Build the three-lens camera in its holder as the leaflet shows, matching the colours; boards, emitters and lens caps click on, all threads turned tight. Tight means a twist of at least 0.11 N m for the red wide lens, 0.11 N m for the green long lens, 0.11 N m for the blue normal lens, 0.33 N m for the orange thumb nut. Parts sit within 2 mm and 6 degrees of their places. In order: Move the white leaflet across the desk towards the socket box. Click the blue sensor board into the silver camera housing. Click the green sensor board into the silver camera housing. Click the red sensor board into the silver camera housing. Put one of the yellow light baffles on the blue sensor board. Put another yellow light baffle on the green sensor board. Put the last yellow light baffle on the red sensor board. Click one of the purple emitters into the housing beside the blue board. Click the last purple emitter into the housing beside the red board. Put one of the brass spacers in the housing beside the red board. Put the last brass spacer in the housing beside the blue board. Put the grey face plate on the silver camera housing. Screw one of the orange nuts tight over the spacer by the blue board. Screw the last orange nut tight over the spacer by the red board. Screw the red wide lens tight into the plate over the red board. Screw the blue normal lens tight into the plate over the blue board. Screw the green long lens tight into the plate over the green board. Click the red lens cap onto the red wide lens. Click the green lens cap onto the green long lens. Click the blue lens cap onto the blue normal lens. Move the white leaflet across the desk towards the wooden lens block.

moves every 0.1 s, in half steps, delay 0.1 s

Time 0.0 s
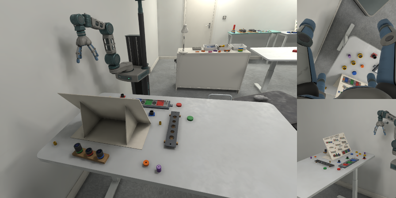C532 R376572526500600500588500452160t500407658i593500658m500593658r407500658e405528588

hold
B500500502
B501500507
B502500515
B503500523
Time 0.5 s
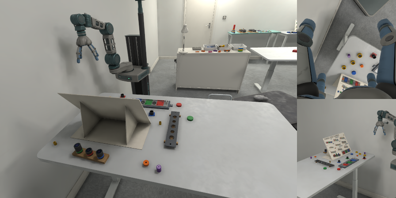C532 R378572524500600500589500454160t500407658i593500658m500593658r407500658e406528587

B505500530
R503500499 B506500537
B506500543
B507500549
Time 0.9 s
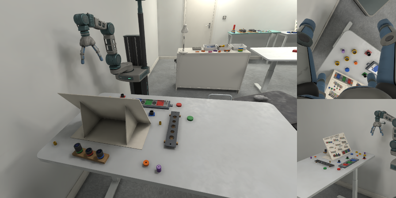C532 R387572517500600500593500462160t500407658i593500658m500593658r407500658e409528583

B508500554
B509501560
B510501564
B510501568
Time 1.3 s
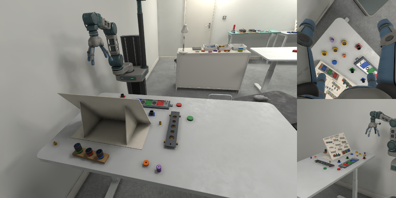C532 R411572506500600500598500482160t500407658i593500658m500593658r407500658e419528574

B510501572
R502500501 B511501576
B512501578
B512501580
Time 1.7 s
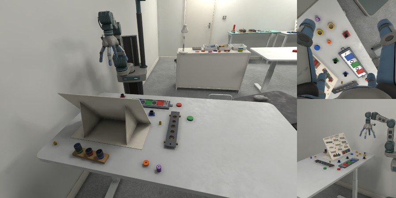C532 R436572499500600500600500502160t500407658i593500658m500593658r407500658e428528569

B512501581
B512501582
B512501581
B512501581
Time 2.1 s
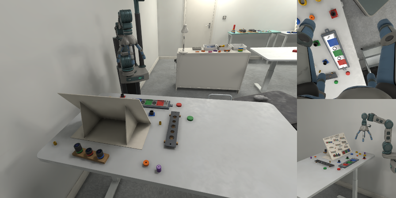C532 R468572498500600500596500527160t500407658i593500658m500593658r407500658e443528564

B512501580
B511501578
B511501574
B511501571
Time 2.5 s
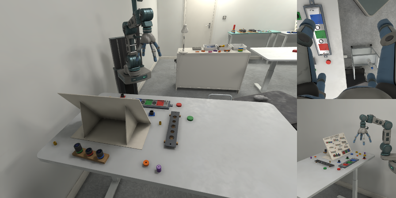C532 R499572505500600500587500550160t500407658i593500658m500593658r407500658e459528563

B510501567
B509501563
B508501558
B508501553
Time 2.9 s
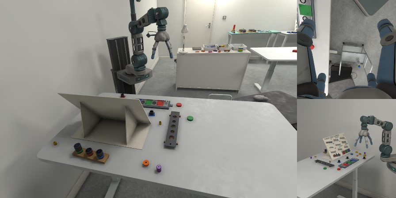C532 R525572518500600500573500568160t500407658i593500658m500593658r407500658e475528565

R498500499 B507501547
B506501541
R498498499 B505501534
B504501528
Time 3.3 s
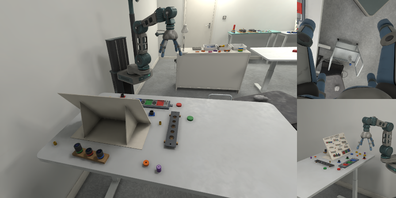C532 R537572527500600500565500576160t500407658i593500658m500593658r407500658e481528568

B503501521
R498500499 B502501514
R499500497
B503501501
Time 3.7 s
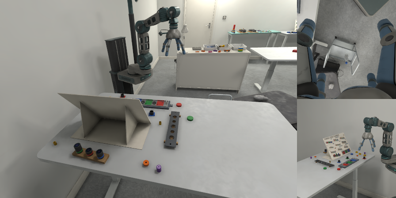C532 R542572532500600500560500580160t500407658i593500658m500593658r407500658e485528570

B511501500
B522501498
B531500495
B540500491
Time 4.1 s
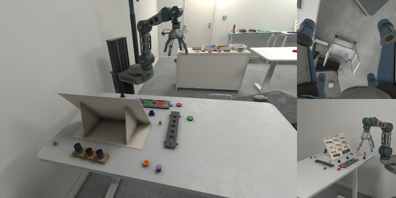C532 R550572527500600500560500580160t500407658i593500658m500593658r407500658e492528565

B548500492
B554500493
B559499493
B564499493
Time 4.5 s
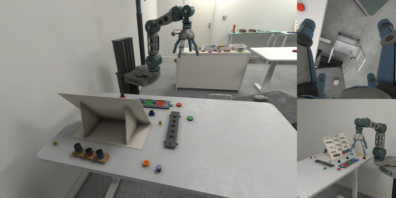C532 R566572514500600500560500580160t500407658i593500658m500593658r407500658e506528554

B566499494
B566499495
B565499495
B562499496
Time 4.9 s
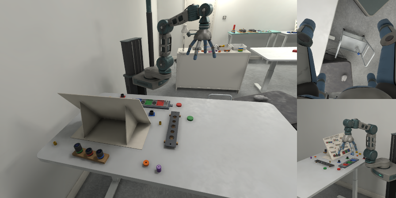C532 R588572495500600500561500579160t500407658i593500658m500593658r407500658e528528536

B557499497
B552499498
B545499499
B536499500
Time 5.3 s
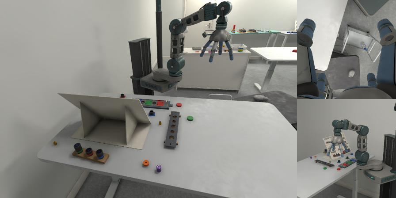C532 R608572477500600500562500578160t500407658i593500658m500593658r407500658e552528516

B527499501
R497498503 B517499501
B507499501
B502499498
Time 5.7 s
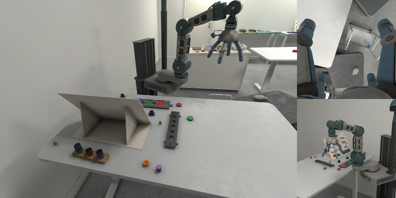C532 R614572471500600500562500578160t500407658i593500658m500593658r407500658e558528511

B501499490
B501499480
R499502497 B502499470
B502499462
